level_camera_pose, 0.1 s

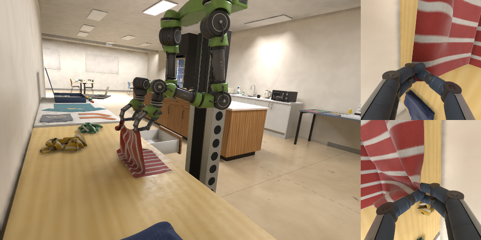R -314 261 1129, -58 73 -37, -61 -69 -39, 0, tips 0 -2 140, 12 4 143, -12 4 143. L -192 261 936, -58 73 -37, 61 68 39, 0, tips 0 1 143, 12 -1 145, -12 -6 148. Base. Camera 1309, 2 21 98, 100 -7 0
R421565532442573463439431461000t500500500i500500500m500500500 L452565484442573463561568539000t500500500i500500500m500500500 B500500500

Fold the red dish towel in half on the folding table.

R414564528443574464437433460000t500516490i500488494m500487494 L445564479444574464563567540000t500476484i500517490m500525485
